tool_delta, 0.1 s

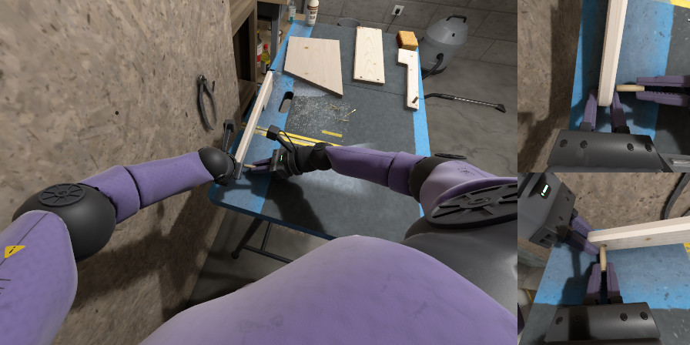R -5 490 323, -85 50 16, 19 0 98, 8. L -64 494 317, 14 87 48, 96 0 -28, 18. Camera 514, 0 85 53, 100 0 0

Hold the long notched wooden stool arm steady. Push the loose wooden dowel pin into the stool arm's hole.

R503501505500500500492 L500500500500500500482
